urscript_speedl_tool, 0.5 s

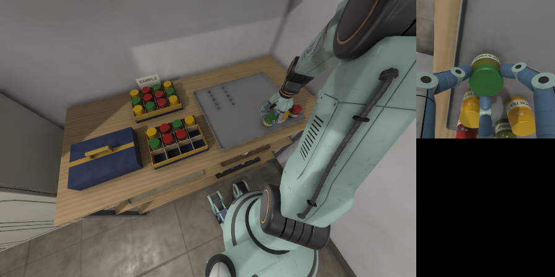R 312 550 423, 0 100 -1, -12 1 99, 43, tips 0 -28 147, 26 15 147, -26 15 147. Base. Camera 1433, 0 88 48, 100 0 0

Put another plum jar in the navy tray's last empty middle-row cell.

speedl(in_tool([0.000, 0.000, -0.002, 0.00, 0.00, 0.00]), a=5)
rq_move(210)
set_thumb([0.000, 0.032, -0.012])
set_index([-0.036, -0.020, -0.018])
set_middle([0.034, -0.020, -0.018])
set_base([0.000, 0.000, 0.000])
